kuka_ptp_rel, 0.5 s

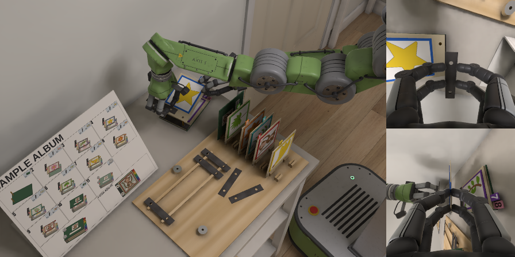R joints -47 43 -16 55 84 -20 90, 550 405 91, 44 88 -19, 12 -26 -96, 0, tips 19 -5 145, 18 6 146, -18 6 146, -18 -5 145. L joints 38 43 31 25 43 -124 -65, 554 562 101, 0 0 -100, -33 94 0, 16, tips 18 16 131, 18 -16 130, -18 -16 130, -18 16 131. Torso joints 687. Base. Camera -231 1064 1236, 47 -37 -80, -63 -78 -1

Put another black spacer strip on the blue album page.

R: PTP_REL {A1 -0.11, A2 0.80, A3 1.14, A4 -5.38, A5 11.24, A6 0.45, A7 -11.96}
L: PTP_REL {A1 -0.32, A2 -1.26, A3 -2.90, A4 1.86, A5 -2.02, A6 3.51, A7 -1.73}
L: GRIP(1.1)
SET_torso({t1 -3.4})
